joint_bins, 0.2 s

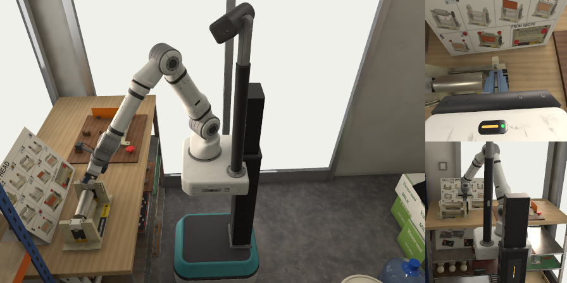R joints -36 20 119 -62 22 90, 546 259 148, 57 1 -82, 1 -100 0, 6. Torso joints 556. Base. Camera 84 1231 1099, -4 -78 -62, -100 4 1

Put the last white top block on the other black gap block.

132 120 126 151 133 110 19 128 128 128 128
